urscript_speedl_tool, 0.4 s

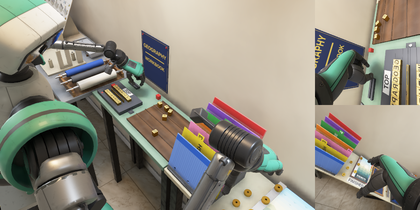R 197 493 337, 0 100 0, 82 0 58, 96, tips 15 -12 123, 21 106 124, 4 106 125, -13 107 122, -28 104 102. L -100 716 1023, 4 96 27, -98 -1 21, 11, tips 15 -29 125, 15 -65 126, 6 -44 74, -10 -40 66, -22 -39 59. Base. Camera 1585, 0 64 77, 100 0 0

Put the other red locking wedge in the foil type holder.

speedl(in_tool([0.000, 0.000, 0.000, 0.00, 0.00, 0.00]), a=5) # right
rq_move(0) # right
set_thumb([0.000, 0.000, 0.000]) # right
set_index([0.000, 0.000, 0.000]) # right
set_middle([0.000, 0.000, 0.000]) # right
set_ring([0.000, 0.000, 0.000]) # right
set_little([0.000, 0.000, 0.000]) # right
speedl(in_tool([0.017, -0.207, 0.028, 0.53, -0.45, 1.23]), a=5) # left
rq_move(226) # left
set_thumb([0.000, 0.000, 0.000]) # left
set_index([0.000, 0.000, 0.000]) # left
set_middle([0.000, 0.000, 0.000]) # left
set_ring([0.000, 0.000, 0.000]) # left
set_little([0.000, 0.000, 0.000]) # left
set_base([0.000, 0.000, 0.000])
